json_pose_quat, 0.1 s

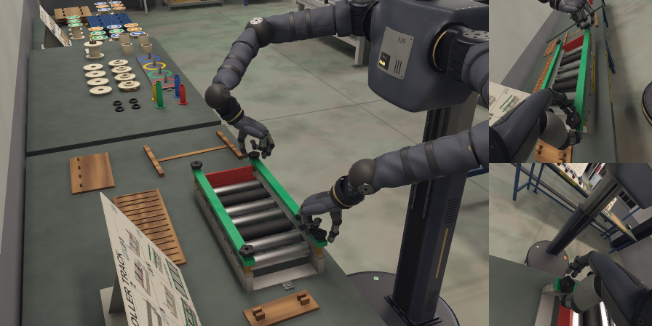R 458 -163 115, 0 0 -100, -96 29 0, 40, tips 15 19 124, 24 74 126, 6 74 125, -10 41 66, -21 39 60. L 460 262 114, 0 0 -100, -54 84 1, 41, tips 15 -19 125, 24 -74 126, 6 -75 126, -10 -40 66, -21 -39 60. Base. Camera 942 1092 830, -29 -82 -49, -94 35 -2
{"right": {"position": [0.458, -0.163, 0.115], "rotation": [0.000, 0.596, -0.803, -0.002], "gripper": 0.040, "thumb": [0.015, 0.019, 0.124], "index": [0.024, 0.074, 0.126], "middle": [0.006, 0.074, 0.125], "ring": [-0.010, 0.041, 0.066], "little": [-0.021, 0.039, 0.060]}, "left": {"position": [0.460, 0.262, 0.114], "rotation": [0.002, 0.281, -0.960, -0.003], "gripper": 0.041, "thumb": [0.015, -0.019, 0.125], "index": [0.024, -0.074, 0.126], "middle": [0.006, -0.075, 0.126], "ring": [-0.010, -0.040, 0.066], "little": [-0.021, -0.039, 0.060]}, "base": [0.000, 0.000, 0.000]}

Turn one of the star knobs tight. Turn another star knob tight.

{"right": {"position": [0.459, -0.162, 0.115], "rotation": [0.002, 0.682, -0.731, 0.002], "index": [0.023, 0.074, 0.126], "middle": [0.006, 0.074, 0.126]}, "left": {"position": [0.459, 0.262, 0.114], "rotation": [0.002, 0.384, -0.923, -0.002], "index": [0.023, -0.074, 0.126], "middle": [0.007, -0.074, 0.126]}}
